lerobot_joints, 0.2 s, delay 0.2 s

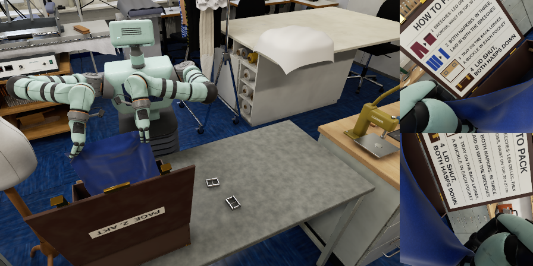R joints 109 74 -81 110 101 -106 77, 531 -268 364, 5 -47 -88, 99 12 0, 0, tips 7 37 103, 17 34 102, 3 42 107. L joints 99 28 -54 94 106 -131 132, 506 -36 354, 2 -7 -100, -99 -11 -1, 0, tips 9 -40 104, 18 -39 105, 3 -44 106. Torso joints 258. Base. Camera 1261 -24 935, -77 20 -61, 27 96 -2
{"right_j1.pos": 109.0, "right_j2.pos": 73.9, "right_j3.pos": -81.0, "right_j4.pos": 110.4, "right_j5.pos": 101.3, "right_j6.pos": -105.9, "right_j7.pos": 77.0, "right_grip.pos": 0, "right_thumb_x.pos": 6.8, "right_thumb_y.pos": 37.5, "right_thumb_z.pos": 103.3, "right_index_x.pos": 17.3, "right_index_y.pos": 34.0, "right_index_z.pos": 102.3, "right_middle_x.pos": 2.5, "right_middle_y.pos": 42.3, "right_middle_z.pos": 107.2, "left_j1.pos": 99.3, "left_j2.pos": 28.2, "left_j3.pos": -54.2, "left_j4.pos": 93.8, "left_j5.pos": 106.3, "left_j6.pos": -131.5, "left_j7.pos": 132.5, "left_grip.pos": 0, "left_thumb_x.pos": 9.2, "left_thumb_y.pos": -39.7, "left_thumb_z.pos": 104.0, "left_index_x.pos": 18.1, "left_index_y.pos": -39.5, "left_index_z.pos": 104.6, "left_middle_x.pos": 3.3, "left_middle_y.pos": -43.7, "left_middle_z.pos": 106.0, "t1.pos": 257.9, "forward.pos": 0.0, "left.pos": 0.0, "turn_left.pos": 0.0}

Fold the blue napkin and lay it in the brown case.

{"right_j1.pos": 110.3, "right_j2.pos": 72.7, "right_j3.pos": -82.3, "right_j4.pos": 110.8, "right_j5.pos": 100.9, "right_j6.pos": -109.1, "right_j7.pos": 78.1, "right_grip.pos": 0, "right_thumb_x.pos": 18.7, "right_thumb_y.pos": 72.5, "right_thumb_z.pos": 80.6, "right_index_x.pos": 13.4, "right_index_y.pos": 15.2, "right_index_z.pos": 89.7, "right_middle_x.pos": 5.3, "right_middle_y.pos": 25.1, "right_middle_z.pos": 96.5, "left_j1.pos": 98.4, "left_j2.pos": 27.8, "left_j3.pos": -54.2, "left_j4.pos": 94.2, "left_j5.pos": 105.9, "left_j6.pos": -132.5, "left_j7.pos": 132.9, "left_grip.pos": 0, "left_thumb_x.pos": 18.6, "left_thumb_y.pos": -75.7, "left_thumb_z.pos": 80.8, "left_index_x.pos": 13.8, "left_index_y.pos": -15.1, "left_index_z.pos": 89.5, "left_middle_x.pos": 4.4, "left_middle_y.pos": -28.3, "left_middle_z.pos": 97.4, "t1.pos": 257.3, "forward.pos": 0.0, "left.pos": -0.1, "turn_left.pos": 0.0}
